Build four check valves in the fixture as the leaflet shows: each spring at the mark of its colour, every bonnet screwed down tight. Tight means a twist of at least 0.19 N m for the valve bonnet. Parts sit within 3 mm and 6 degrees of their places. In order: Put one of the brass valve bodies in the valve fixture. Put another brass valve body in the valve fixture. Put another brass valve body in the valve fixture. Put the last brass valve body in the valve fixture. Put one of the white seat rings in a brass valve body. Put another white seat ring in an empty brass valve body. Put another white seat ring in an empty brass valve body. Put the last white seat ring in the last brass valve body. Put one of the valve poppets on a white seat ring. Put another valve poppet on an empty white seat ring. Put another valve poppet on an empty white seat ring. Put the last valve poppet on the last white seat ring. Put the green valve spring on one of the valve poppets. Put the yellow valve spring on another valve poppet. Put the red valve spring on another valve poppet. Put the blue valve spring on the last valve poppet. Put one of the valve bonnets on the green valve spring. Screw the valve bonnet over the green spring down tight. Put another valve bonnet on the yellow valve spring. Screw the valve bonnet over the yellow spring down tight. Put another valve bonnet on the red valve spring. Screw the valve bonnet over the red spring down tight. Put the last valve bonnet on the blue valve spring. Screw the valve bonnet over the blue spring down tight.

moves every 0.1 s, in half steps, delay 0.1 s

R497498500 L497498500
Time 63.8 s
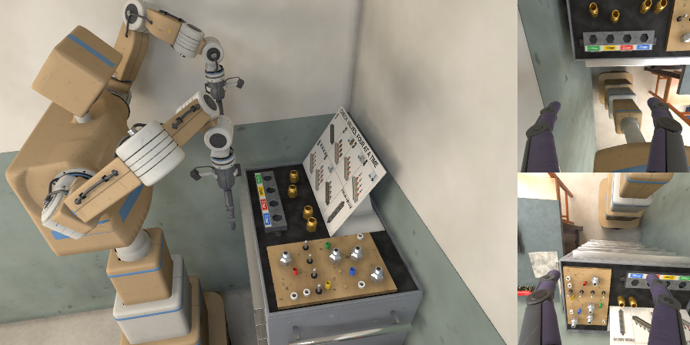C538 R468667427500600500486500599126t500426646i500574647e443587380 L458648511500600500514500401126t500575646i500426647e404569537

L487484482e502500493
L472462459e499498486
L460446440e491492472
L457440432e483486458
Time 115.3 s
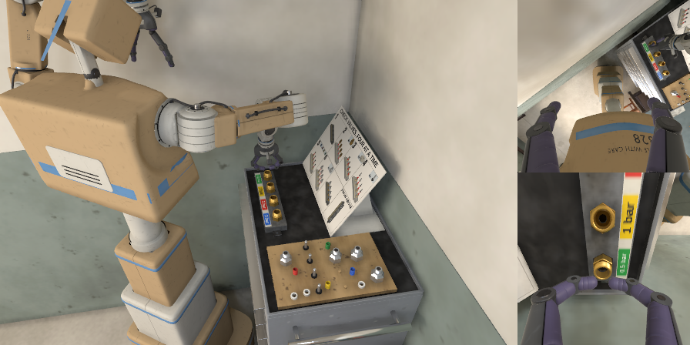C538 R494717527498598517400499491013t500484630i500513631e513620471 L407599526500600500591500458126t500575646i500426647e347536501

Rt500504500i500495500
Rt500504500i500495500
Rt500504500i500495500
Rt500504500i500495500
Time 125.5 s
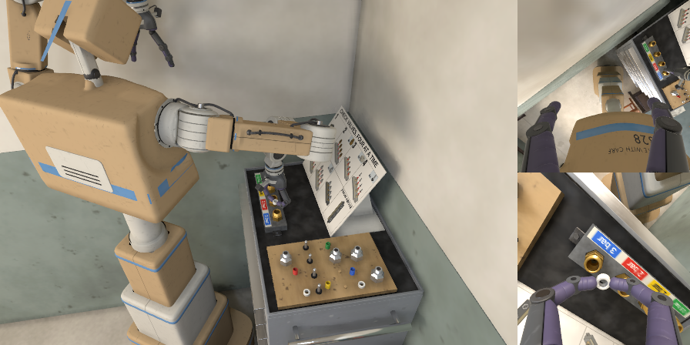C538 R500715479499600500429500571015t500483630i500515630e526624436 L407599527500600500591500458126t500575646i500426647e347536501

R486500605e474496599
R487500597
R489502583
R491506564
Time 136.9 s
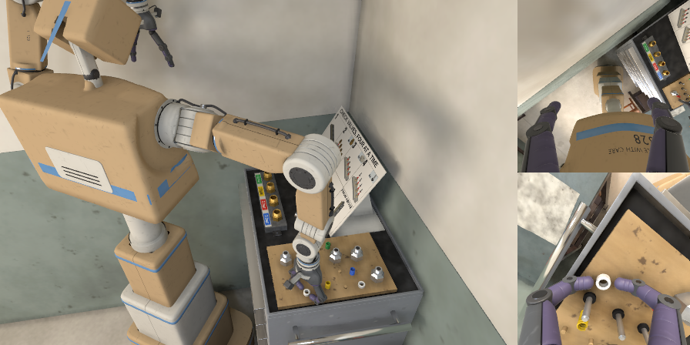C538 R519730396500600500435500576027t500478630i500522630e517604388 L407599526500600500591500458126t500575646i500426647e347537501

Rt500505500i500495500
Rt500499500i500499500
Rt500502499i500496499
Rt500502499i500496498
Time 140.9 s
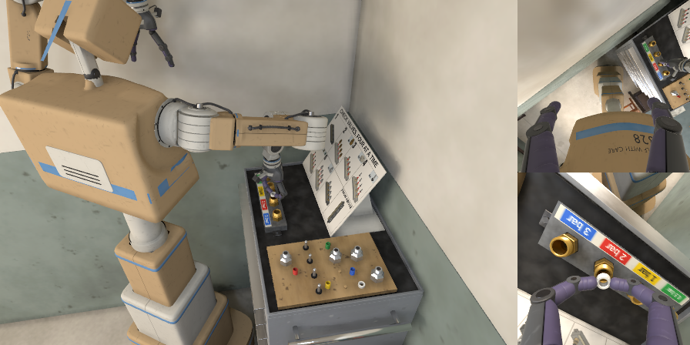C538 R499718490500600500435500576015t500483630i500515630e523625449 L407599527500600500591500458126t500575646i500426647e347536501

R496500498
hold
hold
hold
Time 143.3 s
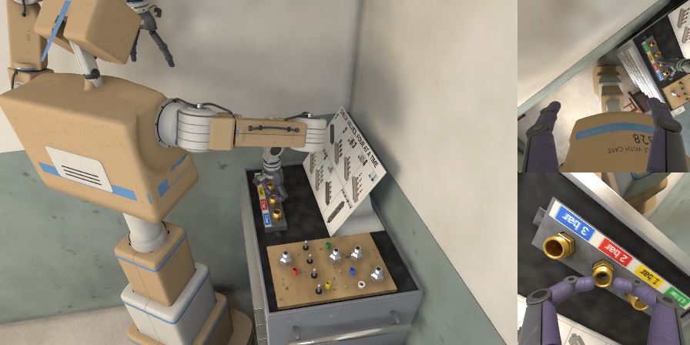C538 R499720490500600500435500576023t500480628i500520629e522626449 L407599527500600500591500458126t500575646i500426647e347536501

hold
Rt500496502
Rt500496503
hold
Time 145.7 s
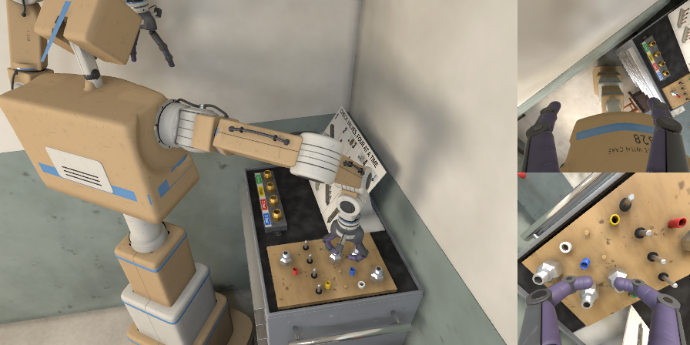C538 R550716415500600500412500547027t500477630i500521631e520604393 L407599526500600500591500458126t500575646i500426647e347537501

R545524424499490498500
R532528446500494497500
R519528468
R505518486
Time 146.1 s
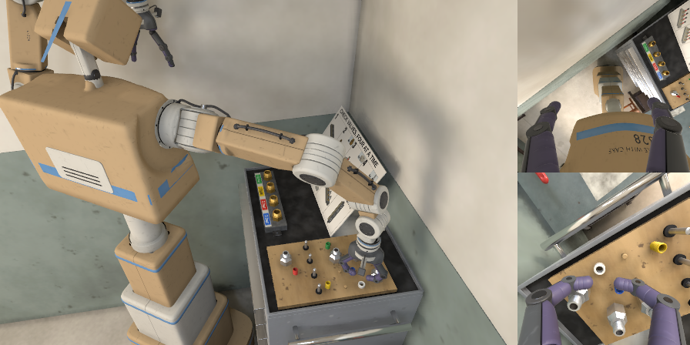C538 R559722402499600500409499542027t500477630i500521631e521608396 L407599526500600500591500458126t500575646i500426647e347537501

R498504494499500498500
hold
hold
hold
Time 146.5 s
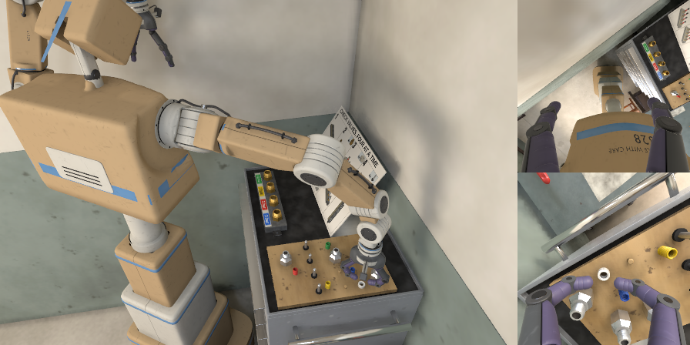C538 R560724401500600500409500542027t500477630i500521631e522610398 L407599526500600500591500458126t500575646i500426647e347537501

hold
R497498502
hold
hold
R497496500
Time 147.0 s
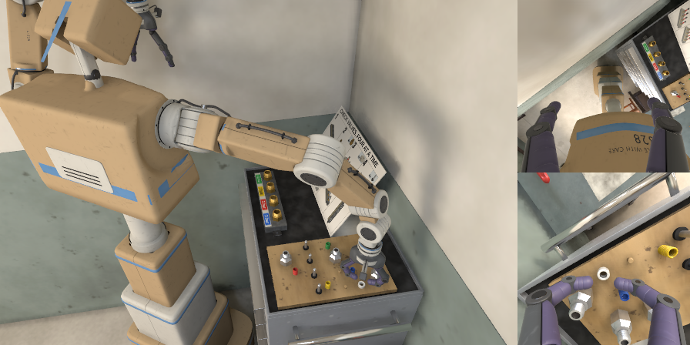C538 R560724401500600500409500542027t500477630i500521631e522610398 L407599526500600500591500458126t500575646i500426647e347537501

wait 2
R497512500
R496524498
R497526500
R497518500
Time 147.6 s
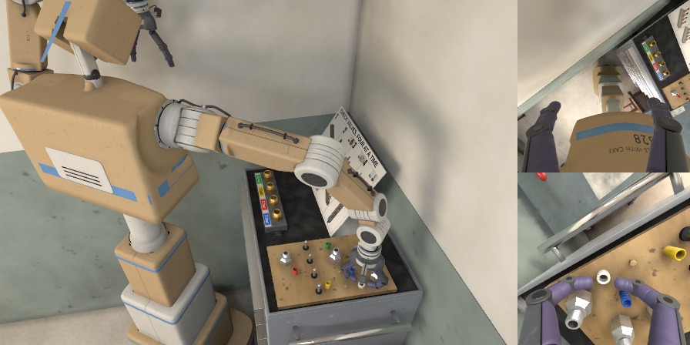C538 R560728401500600500409500542027t500477630i500521631e523612400 L407599526500600500591500458126t500575646i500426647e347537501

R497510500
R496504498
hold
hold
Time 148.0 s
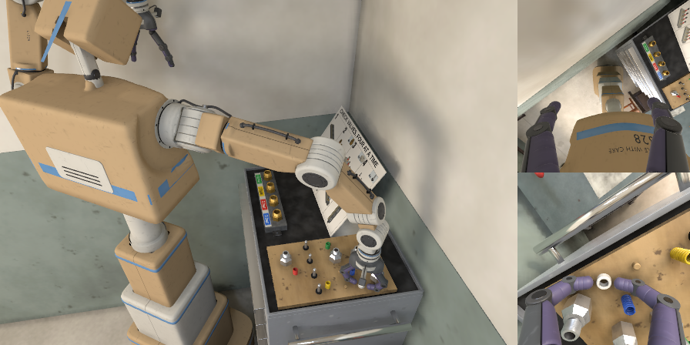C538 R560730401500600500409500542027t500478630i500521630e523614402 L407599527500600500591500458126t500575646i500426647e347537501

Rt500506500i500495500
Rt500501500i500499500
Rt500502499i500496499
Rt500502499i500495498
hold
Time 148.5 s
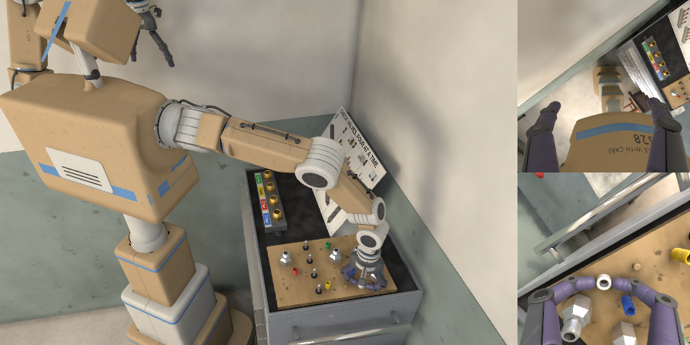C538 R560730401500600500409500542022t500480629i500519630e523614402 L407599526500600500591500458126t500575646i500426647e347537501

hold
Rt500502500i500497500
hold
R496492501t500503500
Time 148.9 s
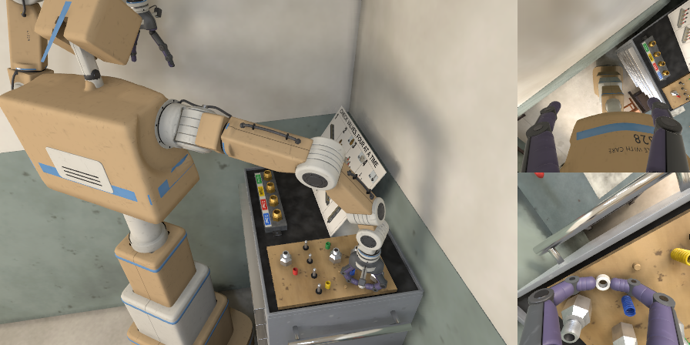C538 R560730401500600500409500542017t500482629i500515629e523615402 L407599526500600500591500458126t500575646i500426647e347537501

R496486501i500496499
R497478500t500503499
R497470500t500503499i500495498
R496466498
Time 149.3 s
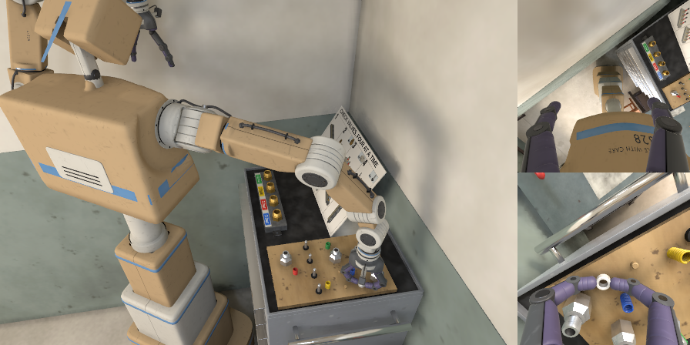C538 R560728401500600500409500542016t500483630i500515630e523613401 L407599526500600500591500458126t500575646i500426647e347537501

R496476498
R497488500
R497494500501500502500
hold
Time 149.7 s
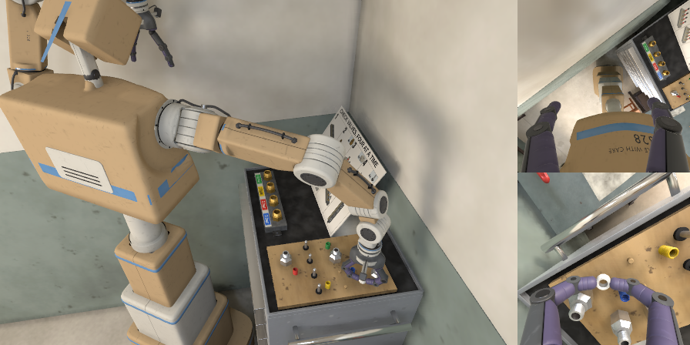C538 R560724401500600500409500542016t500483630i500515630e522610398 L407599526500600500591500458126t500575646i500426647e347537501

hold
R489482508
R477466522
R461462544
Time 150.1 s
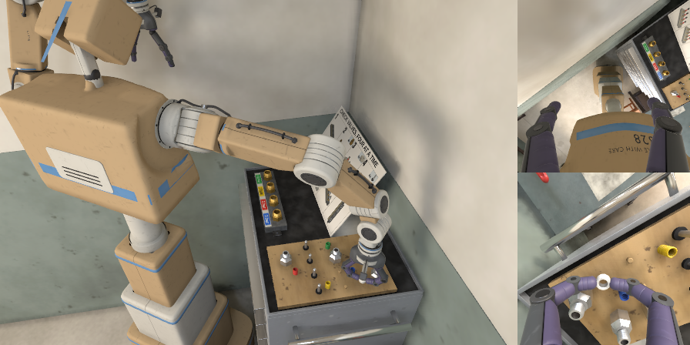C538 R559723402500600500409500542016t500483630i500515630e522609397 L407599526500600500591500458126t500575646i500426647e347537501

R444468562
R436476575
R433480577
R431486581
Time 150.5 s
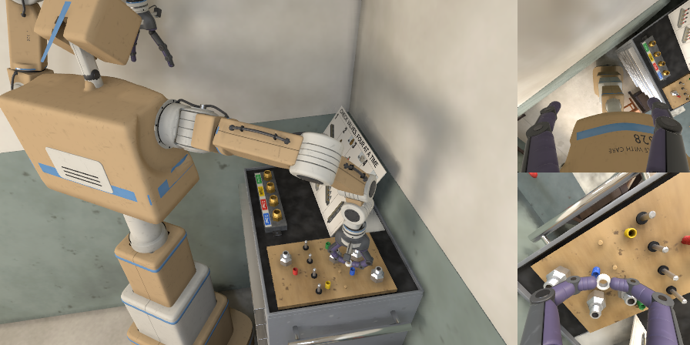C538 R549717413500600500409500542015t500483630i500515630e519604393 L407599526500600500591500458126t500575646i500426647e347537501

R431488581
R431492581
R428492581
R430494580
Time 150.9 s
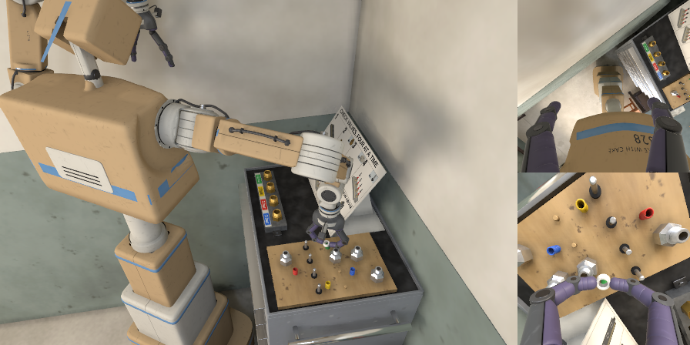C538 R535715430500600500409500542015t500483630i500515630e520605395 L407599526500600500591500458126t500575646i500426647e347537501

R429496583500500500500
R429498583
R429498583e523532575
R429498583
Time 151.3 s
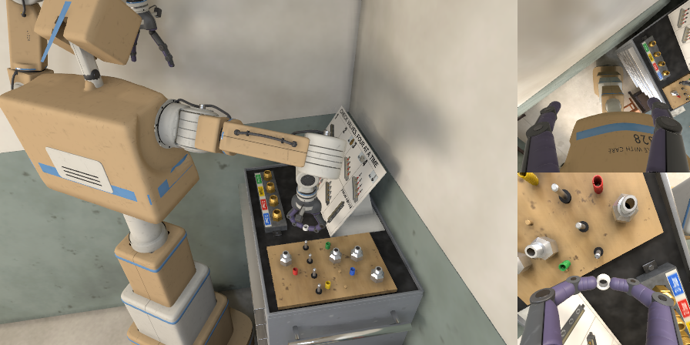C538 R521715447500600500409500542015t500483630i500515630e524611405 L407599526500600500591500458126t500575646i500426647e347537501

R434500579
R432504573
R441504564
R454506549
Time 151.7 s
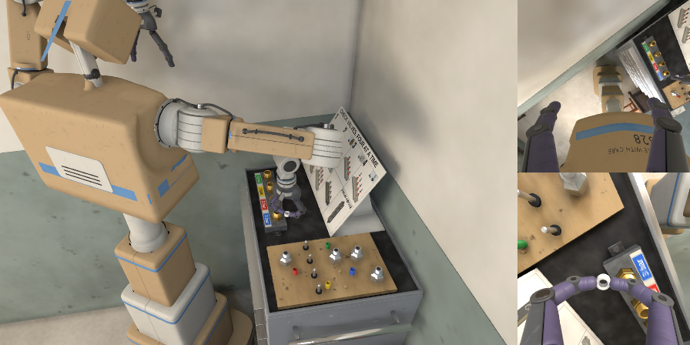C538 R508715463500600500409500542015t500483630i500515630e527618422 L407599527500600500591500458126t500575646i500426647e347536501

R469510533
R482510516
R494508505
R497504500
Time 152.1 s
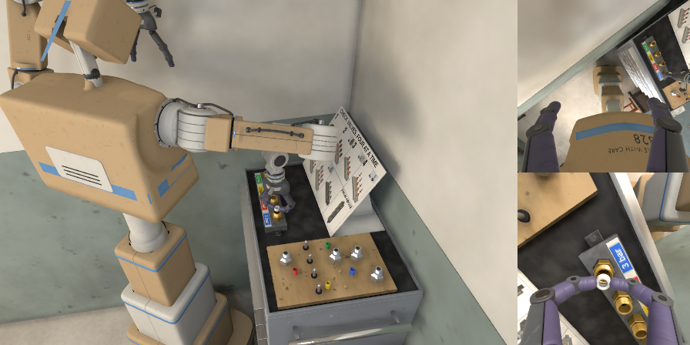C538 R501718471500600500409500542015t500483630i500515630e527622433 L407599527500600500591500458126t500575646i500426647e347536501

hold
hold
hold
hold
hold
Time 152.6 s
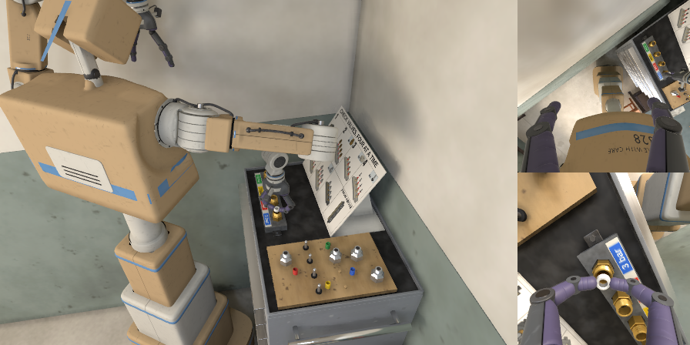C538 R501719471500600500409500542015t500483630i500515630e526622433 L407599527500600500591500458126t500575646i500426647e347536501

R498496497
hold
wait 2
R496500498
R496504498
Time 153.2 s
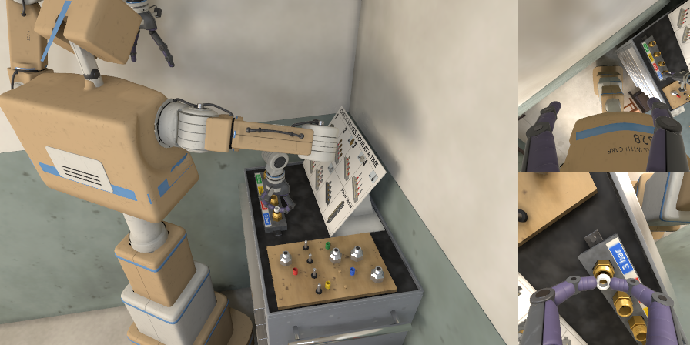C538 R501718471500600500409500542015t500483630i500515630e526622433 L407599526500600500591500458126t500575646i500426647e347536501

R496506498
R497506500
R497504500
Ri500497499
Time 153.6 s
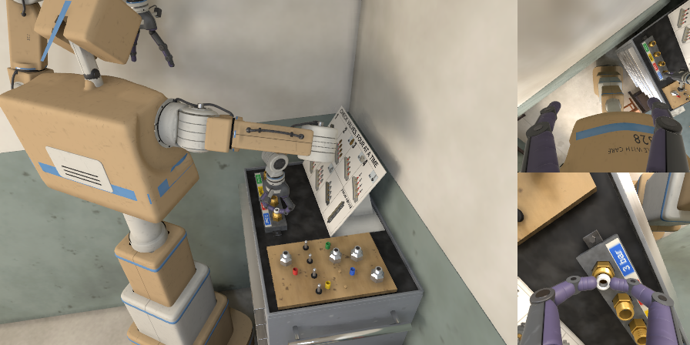C538 R501720471500600500409500542015t500483629i500515630e526623433 L407599526500600500591500458126t500575646i500426647e347536501

R496500498t500501500i500499500
Rt500499500i500501500
Rt500496500i500503500
Rt500495501i500505500
hold
Rt500496501i500504501
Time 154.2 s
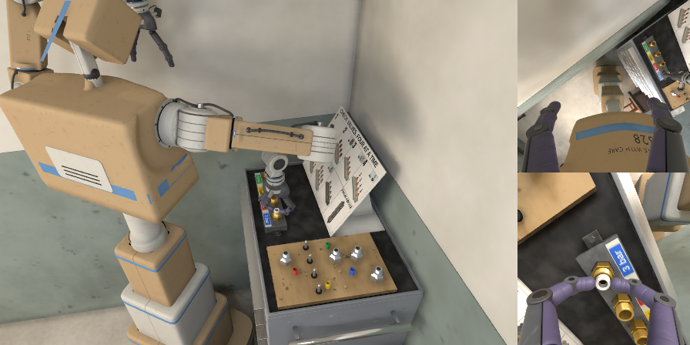C538 R501720471500600500409500542020t500481628i500518629e526623433 L407599527500600500591500458126t500575646i500426647e347536501

Rt500496502
hold
Rt500499501
Rt500501500
Ri500501501
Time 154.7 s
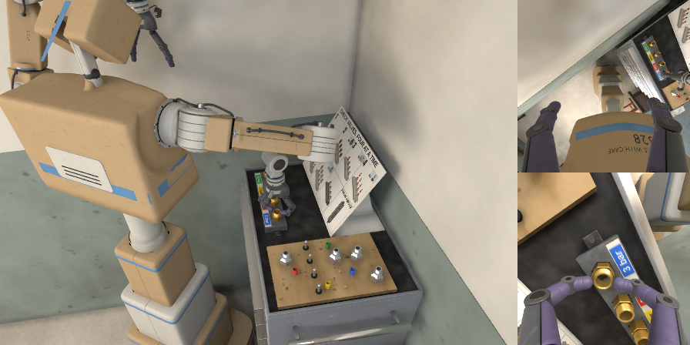C538 R501721471500600500409500542027t500477630i500520630e526623433 L407599526500600500591500458126t500575646i500426647e347536501

hold
R497494500
R497478500
R497462500
R497470500
hold
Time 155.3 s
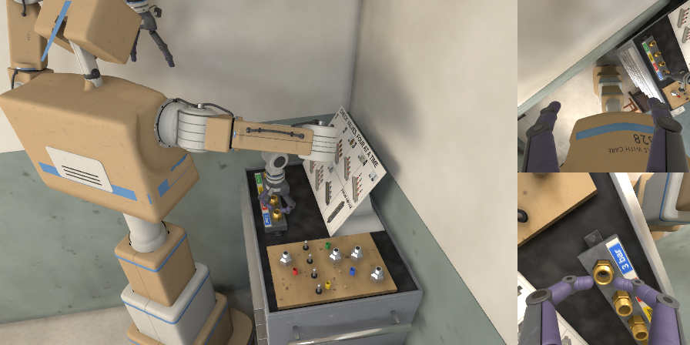C538 R501718471500600500409500542027t500478630i500521631e527622432 L407599526500600500591500458126t500575646i500426647e347536501

hold
hold
Rt500498502i500503502
Rt500488511i500513511
R496496498t500469517i500532517
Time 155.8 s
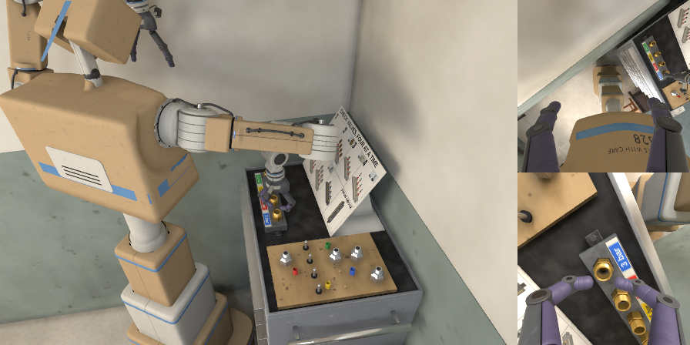C538 R501716471500600500409500542029t500477631i500522632e527621432 L407599526500600500591500458126t500575646i500426647e347536501

Rt500457514i500541514
Rt500465506i500536506
Rt500477500i500525500
Rt500489498i500513498
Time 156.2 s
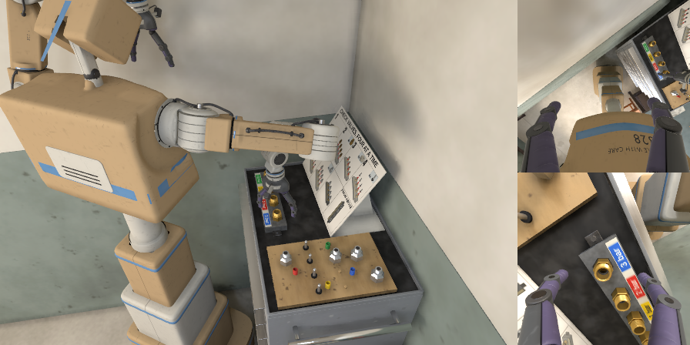C538 R501716471500600500409500542114t500434648i500565648e527621432 L407599526500600500591500458126t500575646i500426647e347536501

Rt500494499
hold
R501490492t500511500i500489500
R510478477i500488500
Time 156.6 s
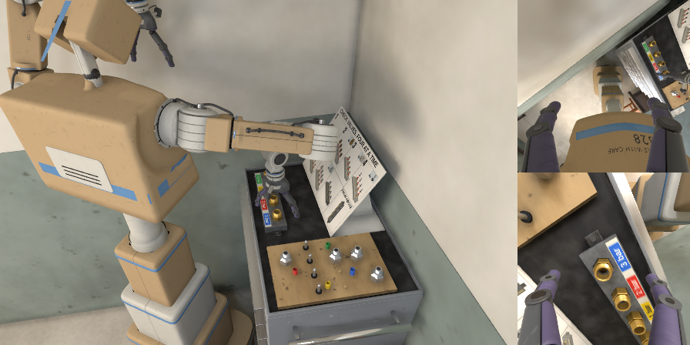C538 R501716471500600500409500542126t500426646i500573647e527621432 L407599526500600500591500458126t500575646i500426647e347536501

R525472456t500511499i500488500
R540476433t500507499i500490499
R550484416t500506500i500489500
R557492405t500506500i500488500
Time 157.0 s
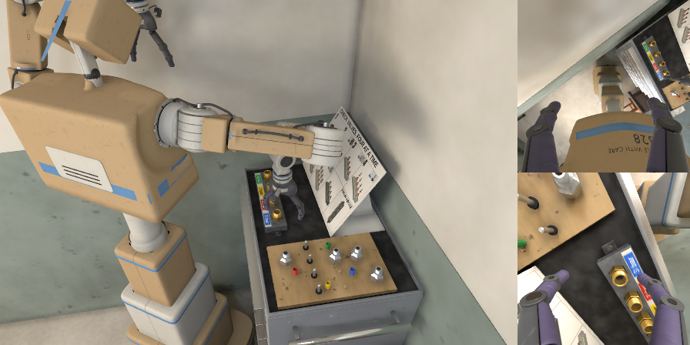C538 R508711461500600500409500542101t500440646i500557647e527617421 L407599526500600500591500458126t500575646i500426647e347536501

R555496409t500506500i500488500
R552500416t500507500i500488500
R540506433t500507500i500488500
R529512449t500508500i500488500
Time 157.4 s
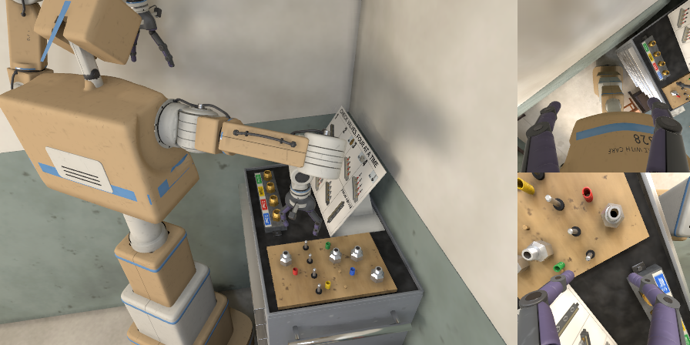C538 R520712443500600500409500542079t500448646i500544647e523609402 L407599526500600500591500458126t500575646i500426647e347536501

R517510470t500508500i500488500
R505504486t500508500i500488500
Rt500508500i500488500
Rt500511500i500488500
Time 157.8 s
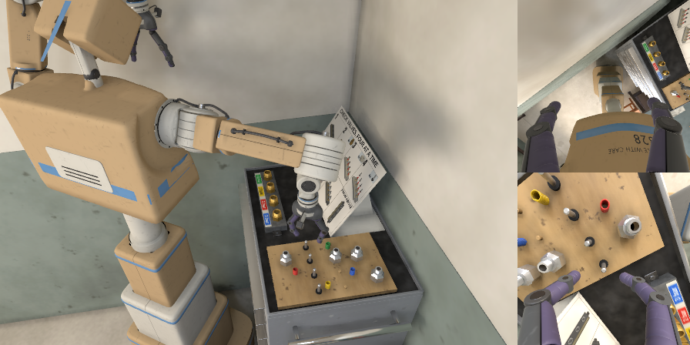C538 R523714438500600500409500542059t500456646i500532647e522607397 L407599526500600500591500458126t500575646i500426647e347536501

Rt500512500i500495500
Rt500512500i500495500
Rt500512500i500496500
Rt500503500i500498500
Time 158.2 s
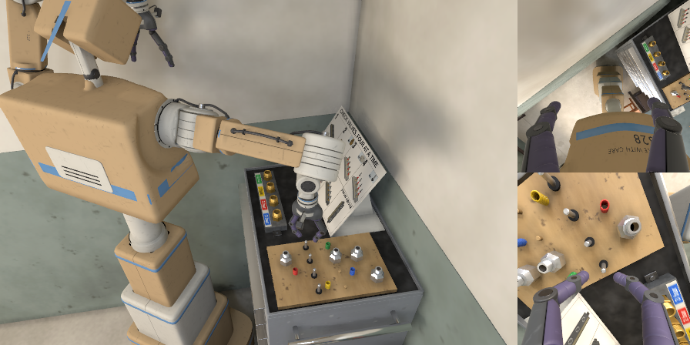C538 R523714437500600500409500542034t500471646i500522647e522607397 L407599526500600500591500458126t500575646i500426647e347536501

Rt500504499i500491498
R497510500t500505500i500499500
R497526500t500506499i500494498
R497532500t500501500i500502501
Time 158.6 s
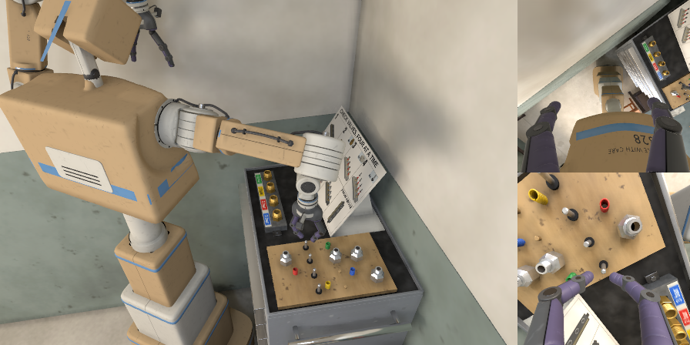C538 R523716437500600500409500542022t500478646i500516646e522607398 L407599526500600500591500458126t500575646i500426647e347536501

R497526500t500502500
R498514497i500503501
hold
R497498500
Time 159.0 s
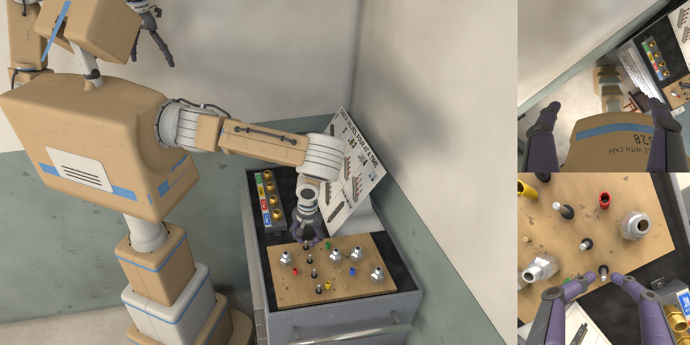C538 R523721437500600500409500542020t500481646i500518647e523610401 L407599527500600500591500458126t500575646i500426647e347536501

Rt500502500i500497500
Rt500505500i500495500
hold
Rt500505500i500495500
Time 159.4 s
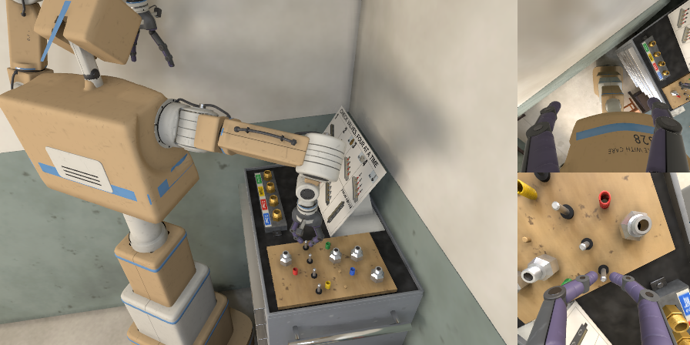C538 R523721437500600500409500542017t500483646i500516647e523610401 L407599526500600500591500458126t500575646i500426647e347536501

Rt500505500i500495500
Rt500505500i500495500
Rt500505500i500495500
Rt500502499i500495498
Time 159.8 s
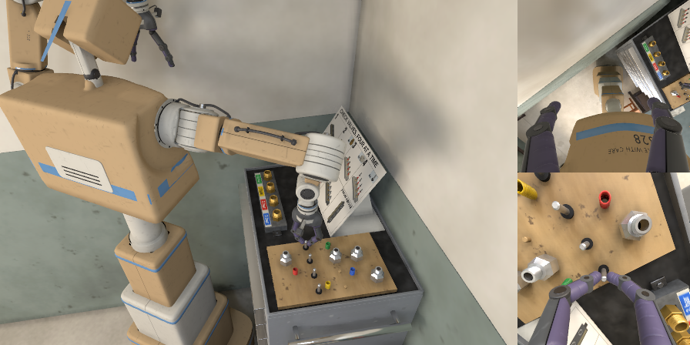C538 R523721437500600500409500542006t500489646i500511647e523610401 L407599526500600500591500458126t500575646i500426647e347536501

Rt500506497i500489495
Rt500510495i500484492
Rt500511495
R496496498t500511495i500484493
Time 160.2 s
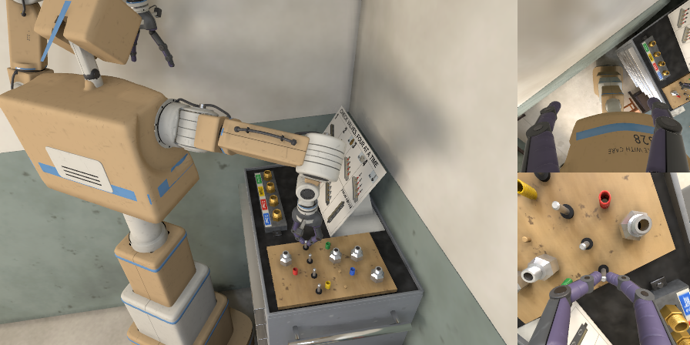C538 R523721438500600500409500542004t500489646i500510646e523610401 L407599526500600500591500458126t500575646i500426647e347536501

R496494498t500511495
R497488500
R497482500
R497474500
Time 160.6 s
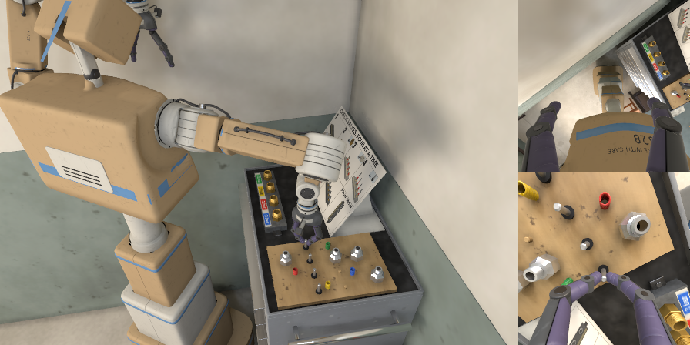C538 R523720438500600500409500542004t500490646i500510646e523609400 L407599526500600500591500458126t500575646i500426647e347536501

R497466500
R497472500
hold
hold
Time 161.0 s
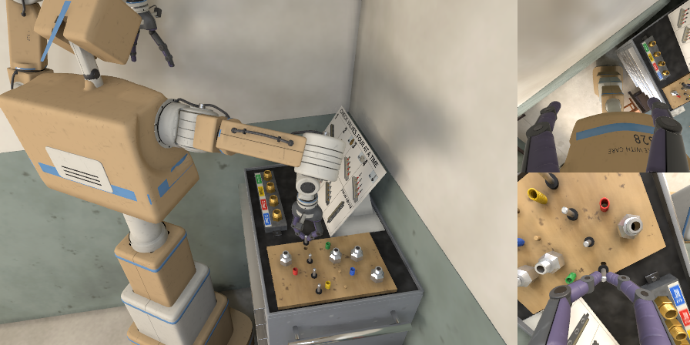C538 R523715438500600500409500542004t500490646i500510647e522607398 L407599526500600500591500458126t500575646i500426647e347536501

hold
hold
R493480510
R487464527
R479460553
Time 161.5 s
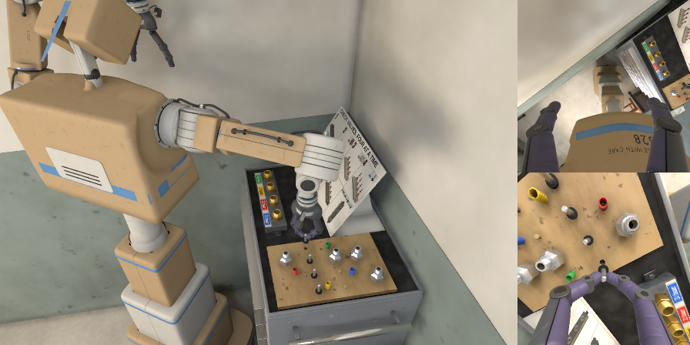C538 R522713439500600500409500542004t500490646i500510647e522607398 L407599526500600500591500458126t500575646i500426647e347536501

R471466579
R467472597
R466480602
R465484603e520524604
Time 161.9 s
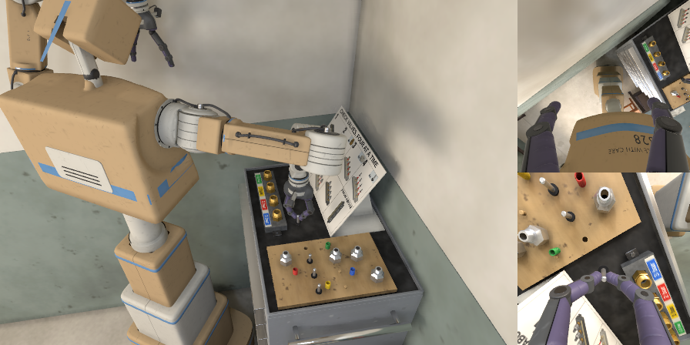C538 R517706456500600500409500542004t500490646i500510647e525611407 L407599527500600500591500458126t500575646i500426647e347536501

R464488602e514514606
R465490601500500500500e506508608
R462492603e498500614
R464492602e489492613
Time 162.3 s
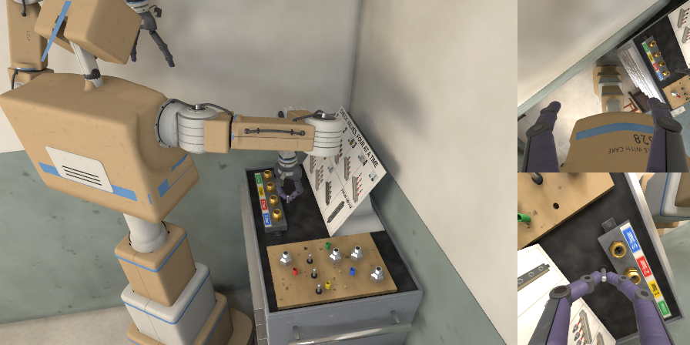C538 R510705477500600500409500542004t500490646i500510647e528615429 L407599526500600500591500458126t500575646i500426647e347536501

R465494603e480484614
R464496602e471490609
R464496602e464496602
R464498602
